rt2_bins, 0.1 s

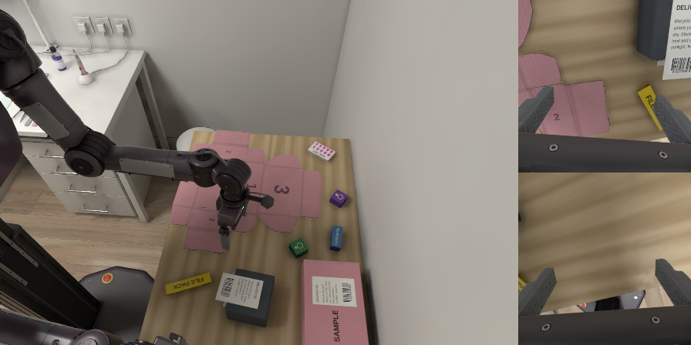R 480 -204 149, 2 12 -99, -17 -98 -12, 110. L 542 165 151, -2 -11 -99, -17 -98 11, 110. Base. Camera 691 -308 1014, -11 61 -78, 99 17 0

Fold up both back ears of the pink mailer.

0 128 129 128 128 128 128 0 128 129 128 128 128 128 0 131 141 130
